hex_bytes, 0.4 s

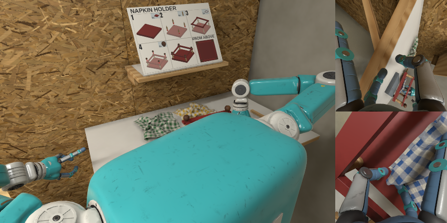R 287 542 725, 4 98 -22, -37 22 90, 19, tips 0 -16 123, 95 0 110, 0 16 123, -96 0 109. L -401 569 625, 43 49 76, -58 -50 65, 26, tips 0 20 123, 94 0 110, 0 -20 123, -92 0 112. Base. Camera 603, -2 49 87, 100 4 0

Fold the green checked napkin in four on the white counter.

80C7F27D5800800800DB8800800800800800800800800800800800800800800800800800800CB6800800800800800800800800800800800800800800800
